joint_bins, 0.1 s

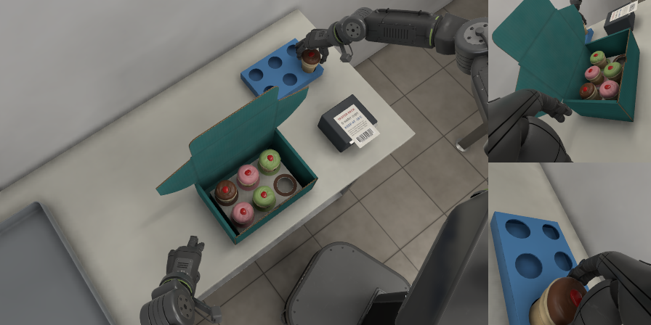R joints 77 61 -106 64 115 -28 -27, 589 -446 83, -1 0 -100, 96 28 -1, 51, tips 13 8 104, 20 72 105, 5 72 105, -8 33 52, -18 33 47. L joints 109 66 -118 105 116 -45 -35, 499 238 238, 0 0 -100, -47 88 0, 79, tips 13 7 104, 20 -85 106, 5 -85 106, -8 -34 56, -18 -32 50. Torso joints 860. Base. Camera 371 253 1139, 18 -28 -94, -83 -55 1

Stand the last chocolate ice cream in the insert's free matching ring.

138 133 123 137 121 125 137 116 128 128 128 128 128 128 128 128 128 128 128 128 128 128 128 127 128 128 128 128 129 128 250 128 128 128 128 128 128 128 128 128 128 128 128 128 128 128 129 128 128 128
